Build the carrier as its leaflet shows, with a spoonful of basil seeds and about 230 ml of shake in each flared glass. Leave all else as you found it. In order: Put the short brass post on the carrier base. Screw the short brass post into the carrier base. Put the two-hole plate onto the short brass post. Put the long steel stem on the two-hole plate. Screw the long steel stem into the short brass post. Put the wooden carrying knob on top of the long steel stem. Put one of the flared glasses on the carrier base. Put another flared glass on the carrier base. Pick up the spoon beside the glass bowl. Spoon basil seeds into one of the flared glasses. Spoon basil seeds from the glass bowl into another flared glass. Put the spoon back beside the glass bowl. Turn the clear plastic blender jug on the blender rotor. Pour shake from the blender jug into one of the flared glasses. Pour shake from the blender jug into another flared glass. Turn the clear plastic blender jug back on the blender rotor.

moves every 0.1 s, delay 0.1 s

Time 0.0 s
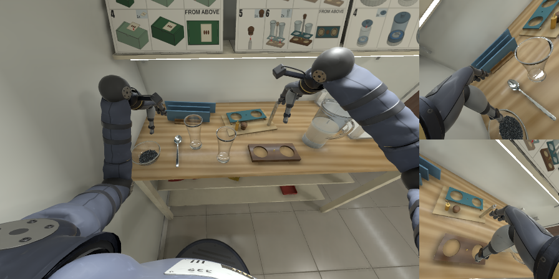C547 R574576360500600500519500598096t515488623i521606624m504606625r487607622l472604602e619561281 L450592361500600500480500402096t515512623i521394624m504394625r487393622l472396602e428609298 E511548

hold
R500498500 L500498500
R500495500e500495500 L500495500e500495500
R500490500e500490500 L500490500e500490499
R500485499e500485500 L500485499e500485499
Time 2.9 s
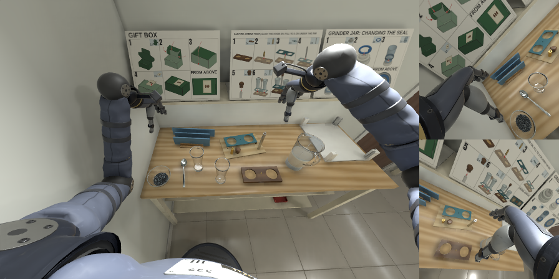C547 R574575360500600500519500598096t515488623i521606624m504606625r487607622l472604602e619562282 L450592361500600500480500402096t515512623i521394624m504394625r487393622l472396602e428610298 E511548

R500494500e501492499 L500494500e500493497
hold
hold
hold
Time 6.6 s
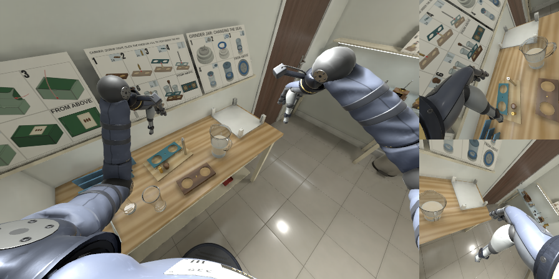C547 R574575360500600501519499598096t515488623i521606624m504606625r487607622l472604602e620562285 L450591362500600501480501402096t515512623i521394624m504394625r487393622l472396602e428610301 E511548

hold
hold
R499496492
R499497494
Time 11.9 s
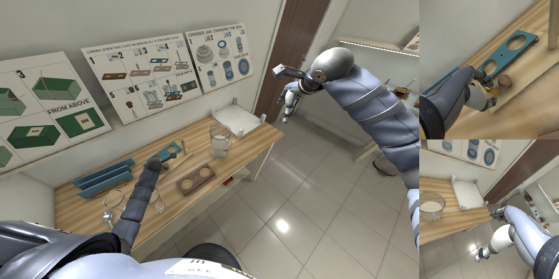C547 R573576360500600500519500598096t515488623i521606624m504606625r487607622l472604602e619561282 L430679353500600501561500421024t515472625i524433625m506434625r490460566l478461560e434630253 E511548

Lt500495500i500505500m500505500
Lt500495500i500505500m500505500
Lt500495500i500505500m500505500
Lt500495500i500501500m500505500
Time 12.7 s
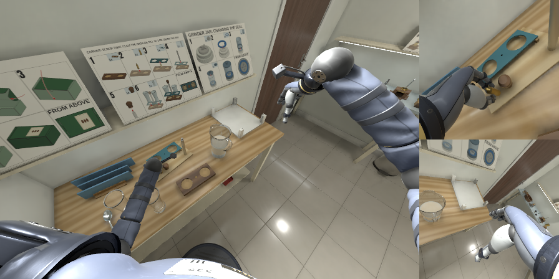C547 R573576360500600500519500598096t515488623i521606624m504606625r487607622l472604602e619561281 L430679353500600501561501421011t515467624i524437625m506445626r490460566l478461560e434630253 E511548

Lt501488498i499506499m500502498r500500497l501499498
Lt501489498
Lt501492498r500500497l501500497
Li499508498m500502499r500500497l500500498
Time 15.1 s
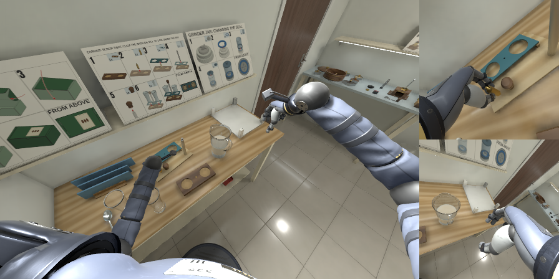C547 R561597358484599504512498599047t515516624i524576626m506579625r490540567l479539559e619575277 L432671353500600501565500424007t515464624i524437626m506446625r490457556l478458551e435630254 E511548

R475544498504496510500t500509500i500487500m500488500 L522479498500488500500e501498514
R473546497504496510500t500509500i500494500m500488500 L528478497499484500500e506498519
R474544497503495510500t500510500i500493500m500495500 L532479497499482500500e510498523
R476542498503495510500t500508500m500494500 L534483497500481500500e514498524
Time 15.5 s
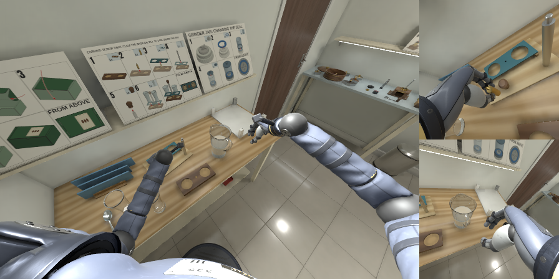C547 R549616358469595507505495600023t515527624i524565626m506565626r490540567l479539559e617587272 L443662352500600501580501440007t515464624i525437626m506446625r490457556l478458551e437629261 E511548

R476544498503496510500t500504500 L534488497500481500500e524498521
R474546497504496510500t500501499i500498499m500498499 L533492497499481500500e534499518
R474544497504496510500t500508497i499495498m500495498r500500498l500500499 L533495496499481500500e538498515
R475543497503496509500t500501500i500501500m500499500r500500499l501500500 L533498496500481500500
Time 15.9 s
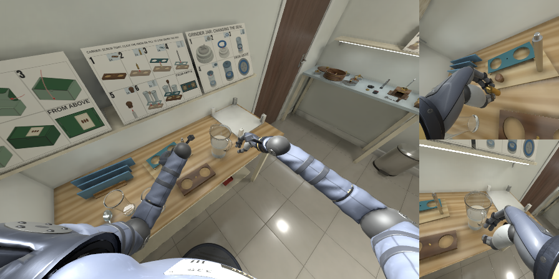C547 R537635357455589508500491600013t515532624i524560625m506561625r490540566l479539559e612599267 L457659351499600501594501465007t515464624i525437626m506446625r490457556l478458551e449628269 E511548

R475544498503496509500l500500501 L534502496500481500500e534494514
R474546498503496510500i500503501r500500501l500500501 L533506497499482499500e526492517
R474545498504496510500m500501500 L530510497499483500500t503489496e522491516
R475543498504496510500 L527513497500484500500e526492511
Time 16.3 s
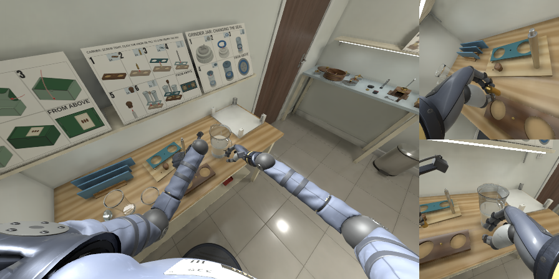C547 R525654356442581509495486599014t515532624i523561626m506561625r490540566l479539560e603607265 L471661349499600500600501492007t515463624i525437626m506446625r490457556l478458551e461625276 E511548

R474543497503495510500 L525516497500486500500e524493507
R474543497503495510500 L522518497500489499500e516493508
R479536499503497508500 L515518497500492499500i497511497e506495508
R486527501502499505500 L508516498500496500500e499497507
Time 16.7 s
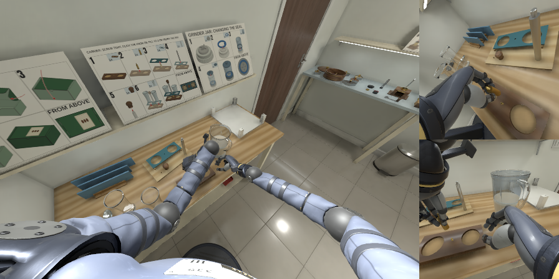C547 R514672354431572508491481598015t515532624i523561626m506561625r490540566l478539560e595605274 L480669348499600500600501510007t515463624i524437626m506446625r490457556l478458551e468623279 E511548

R490518500501499503500e483489522 L503510499500498500500e496499505
R494511499501499502500e487492515 L501505499e496499503
R498505500501499501500e493497507 Le497500501
Re497500502 L500500499
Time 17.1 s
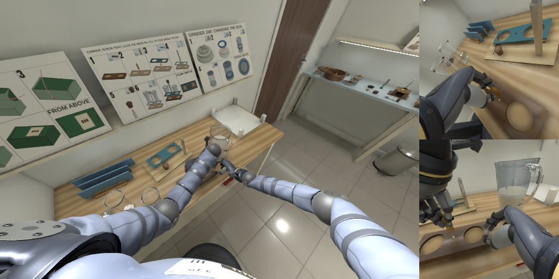C547 R511677354428569508490479597015t515532624i523561626m506561625r490540566l478539560e590602281 L482672348499600500599501512007t515463624i523437626m506446625r490457556l478458551e468622281 E511548

hold
hold
R499500499
hold
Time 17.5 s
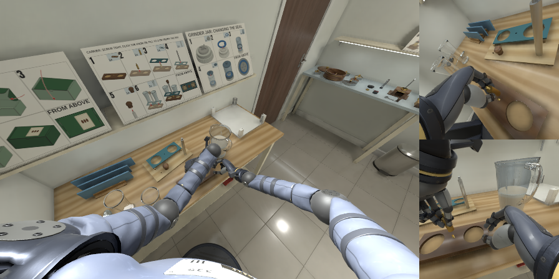C547 R511677354428569508490479597015t515532624i523561626m506561625r490540566l478539560e590602281 L482672348499600500599501511007t515463624i523437626m506446625r490457556l478458551e467622281 E511548

hold
R498502500
R495506500500499500500
R492511499
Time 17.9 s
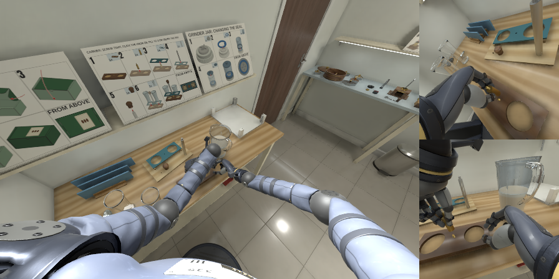C547 R510679354428569507489479597015t515532624i523561626m506561625r490540566l478539560e588602281 L481672348499600500599501511007t515463624i523437626m506446625r490457556l478458551e467622281 E511548

R491513500500499500500 L500500500
R493513499500499500500
R497510500
R499510499
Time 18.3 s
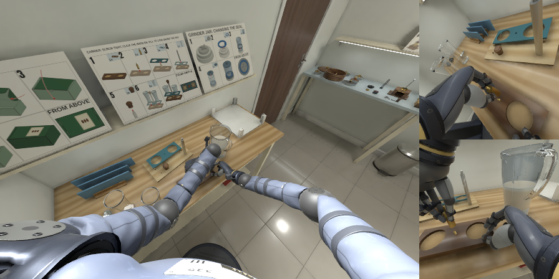C547 R507683355428569507488478597014t517533624i523561626m507561625r490540566l478539560e582603283 L482672348499600500599501511007t515463624i523437626m506446625r490457556l478458551e468622281 E511548

R500511499t498499500
R500512498t497499500
R500512499t496498501m499500502
Ri500499500m499502502
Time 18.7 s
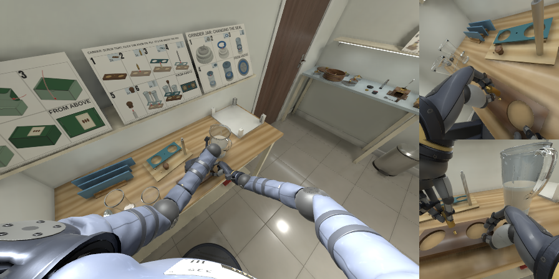C547 R507683356427568508489477597013t518533624i523561626m507560624r490540566l478539560e580604284 L482672348499600501599501511007t515463624i523437626m506446625r490457556l478458551e467622282 E511548

R500512498t497503499i500497499m499500501r500500499l500500499
Rt498508498i500495499m499498500r500500497l501500497
Rt497506498i500497499m499498500
R501512498t498503499m499499501r500500497
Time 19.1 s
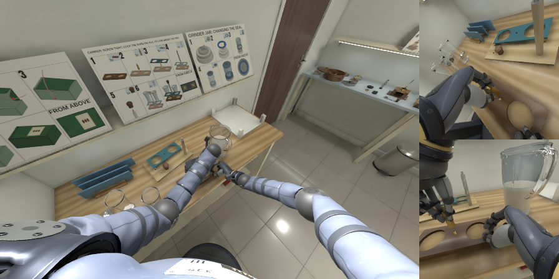C547 R507683356427568508489477597004t516540622i523557624m507560622r490540564l479539557e580604284 L482672348499600500599501511007t515463624i523437626m506446625r490457556l478458551e468622281 E511548

Rt499493502i500504501m499502503r500500502l500500502
Rm499502504r500500502l500500502
Rm499503505 L502501501
Rt498494501r500500501l500500501 L503502500e497500502
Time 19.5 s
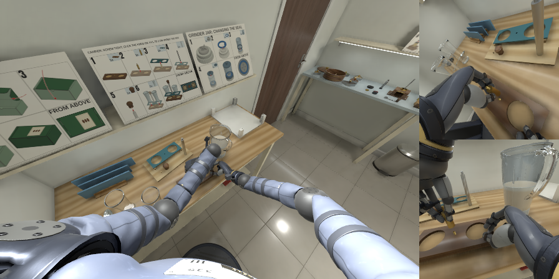C547 R507683356427568508489476597009t517536624i523561626m507559623r490540565l479539559e580604284 L482672348500600500599500511007t515463624i523437626m506446625r490457556l478458551e468622282 E511548

Rt498493501m499504505 L505502499e497500502
L506503499e500500501
Rt497493502m498505505 L506503499e502500500
Rm498506505 L504502500
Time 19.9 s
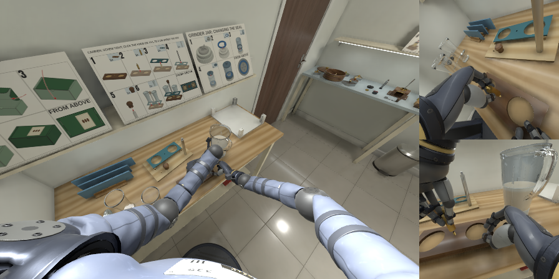C547 R507683356427568508489476597010t517534624i523561626m506559624r490540566l479539560e580604284 L484673347499600500599501511007t515463624i523437626m506446625r490457556l478458551e467622282 E511548

Rt497493502m498507505
Rt496493501
Rt496493501m499508504
Rt496492501
Rm499509505
Rt495492501
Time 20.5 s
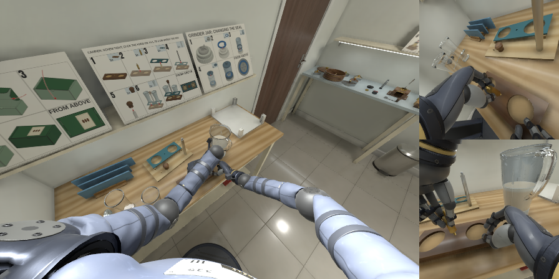C547 R507683356427568508489476597012t516533624i523561626m506559625r490540566l479539560e580604284 L485673346499600500599501511007t515463624i523437626m506446625r490457556l478458551e467622282 E511548

Rm499510505 L500501503
Rt495492501 L500502505
Rt494492501m499511505
hold
Rt494491501m499511504 L499501503
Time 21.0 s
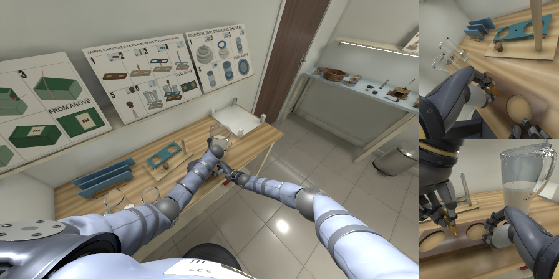C547 R507683356427568508489477597012t516533624i523561626m506560625r490540566l479539560e580604285 L485673347499600501599501511007t515463624i523437626m506446625r490457556l478458551e468622283 E511548

hold
Rt493491501
Rm500511505 L500502502t501490497i499510496
Rt493490501 L500503502e496500502
Rm500511505 L500504502e494499504
Rt492490501 L499505503e495499504
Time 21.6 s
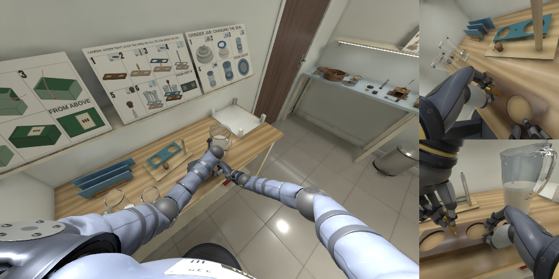C547 R507683356427568508489477597013t517533624i523561626m506561625r490540566l479539560e580604285 L485674347499600501599501511007t515464624i524437626m506446625r490457556l478458551e466622283 E511548

Rt492490501m499512505 L499506503e496499503
Rt491490502 L500505502e496499503
Rt491489502 L500507502t503489497e496499503
Rm499510504 L499508502e496500503
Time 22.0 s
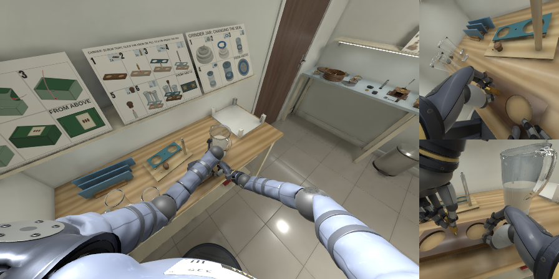C547 R507683356427568508489477597013t516534624i523561626m506563626r490540566l479539560e580604285 L484675347499600501599501511006t514463624i524437625m506446625r490457556l478458551e465621285 E511548

Le497500501
Rt490487501m499508503
Rm499507503
Rm499506503
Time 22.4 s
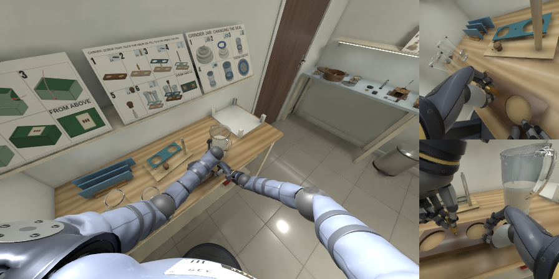C547 R507683356427568508489477597014t516534624i523561626m506564626r490540566l479539560e580604285 L484675347499600501599501511006t514463624i524437625m506447624r490457556l478458551e464621286 E511548

Rt489487501
Rt489487501m499505503 L500503501
Rt489486501 L500499501
Rm499505502 L500496502e506502494
Rm499505502 L500494503e512503491
Rt488487501m499505502 L500496502t504489496i498510497e510502493
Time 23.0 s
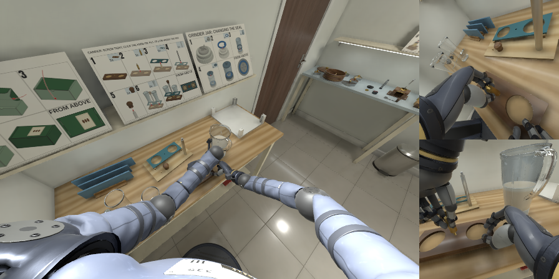C547 R507683356427568508489477597015t516533624i523561626m506563626r490540566l479539560e580603284 L485673347499600501599500511006t514463624i524437625m506447625r490457556l478458551e466622283 E511548

Rm499504502
hold
Rm499503502
hold
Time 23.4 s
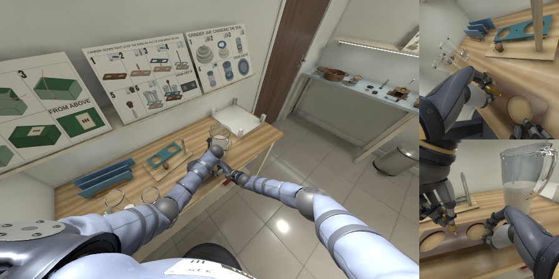C547 R507683356427568507489477597015t516533624i523561626m506563626r490540566l479539560e580603285 L484672347499600500599501511006t515463624i524437626m506447625r490457556l478458551e467622283 E511548

Rt487486501
Rm500502501
L500502502501500500500
L501503501502500501500e497501500
Rt486486501 L501505500503500502500e495501500
Rm499501501 L501505500504500503500e496501500
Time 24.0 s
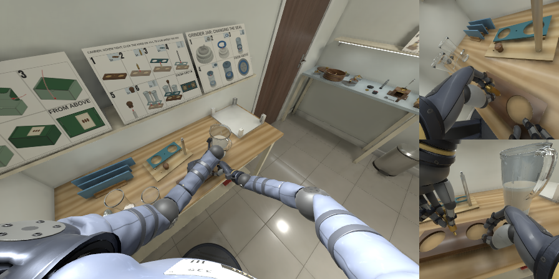C547 R507683356427568507489477597015t516533624i523561626m507563626r490540566l479539560e580603285 L485673347498600503599501511006t515463624i524437626m506447625r490457556l478458551e466622282 E511548

L501504500e496501500
L500503500501500501500e496500501
Rm499500500 Le497500501
Rt486487501
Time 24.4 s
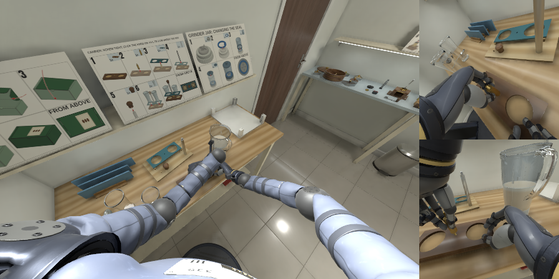C547 R507683356427568507489477597015t516532624i523561626m506563626r490540566l479539560e580603285 L485674346496600507599504512006t515463624i524437626m506447625r490457556l478458551e465622282 E511548

hold
Rt485487501m500499500 L500501503
hold
Rt485487500
Rm500498499
L500503502
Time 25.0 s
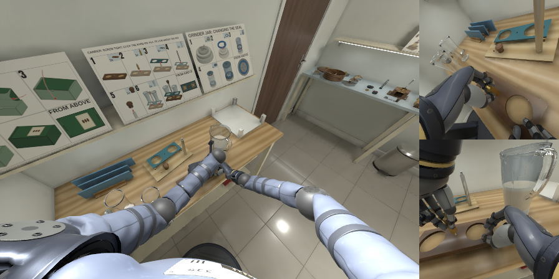C547 R507683356427568507489478597014t516533624i523561626m506563626r490540566l479539560e580603285 L485674346496600506599504511006t515463624i524437626m506447625r490457556l478458551e465622283 E511548

Rt484487500 L500505502e497499503
Rm500497499 L500506502e495499505
L499506502e496499504
Rt483487500 L499508501e497499503
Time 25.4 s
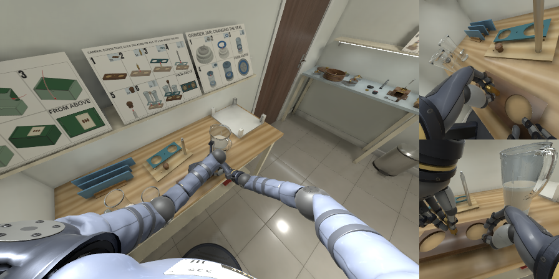C547 R507683356427568507489478597014t516533624i523561626m507562625r490540566l479539560e580603285 L485675346496600507599504511006t515463624i524437626m506447625r490457556l478458551e463622284 E511548

Rm499498499 L499509501e497499503
L500504503500500500500e498499503
hold
Lt505489496i498510497m500499500
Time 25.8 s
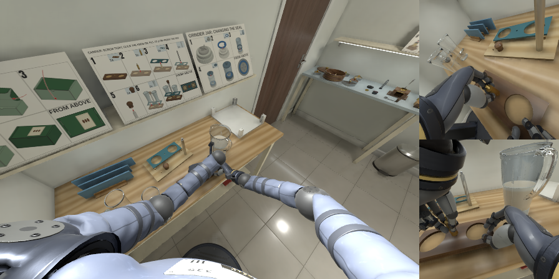C547 R507683356427568507489478597013t516533624i523561626m506561625r490540566l479539560e580603285 L485677346495600507599504512006t515463624i524437626m506446625r490457556l478458551e462622285 E511548

Rm500498500
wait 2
Lt502494498i499506498
Lt500499500i500501500
Lt500501500i500499500m500499500
Lt500503500i500497500m500497500
Lt501504500i500496500m500495500
Rt484487500 Lt501508500i500493500m500488501r500501502l500501501
Rm500499500 L499502502t500508501i499496500m500486501r500503503l500502504
